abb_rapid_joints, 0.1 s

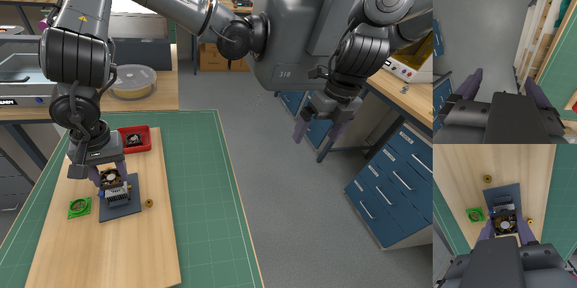R joints 4 116 -21 107 -66 20 -86, 337 -580 98, 0 0 -100, -20 98 0, 49. L joints 134 2 -105 115 -58 34 -152, 315 -58 181, 0 0 -100, 0 -100 0, 94. Torso joints 629. Base. Camera 665 -399 520, -70 15 -70, 15 99 7
T_ROB_R: MoveAbsJ [3.6,116.5,-20.7,106.6,-66.3,20.5,-86.0], vmax, fine, tool0;
T_ROB_R: g_MoveTo 48.9;
T_ROB_L: MoveAbsJ [134.2,1.6,-104.7,115.0,-57.6,34.2,-152.3], vmax, fine, tool0;
T_ROB_L: g_MoveTo 94.0;
Set_torso [628.9];
Set_base [0.0,0.0,0.0];

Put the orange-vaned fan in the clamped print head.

T_ROB_R: MoveAbsJ [3.1,115.8,-20.9,106.6,-65.8,19.7,-85.9], vmax, fine, tool0;
T_ROB_R: g_MoveTo 39.0;
